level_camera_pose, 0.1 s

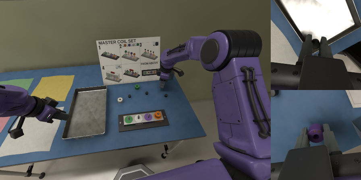R 181 549 512, 0 100 0, 31 0 95, 32. L -317 449 228, 17 95 26, 84 0 -54, 18. Base. Head -12 50. Camera 603, 0 77 64, 100 0 0
R545637378500600500531500595032 L421612307517595526584500446018 B500500500 E500500

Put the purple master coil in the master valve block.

R544633375500600500548500588022 L421612307517595526584500446000
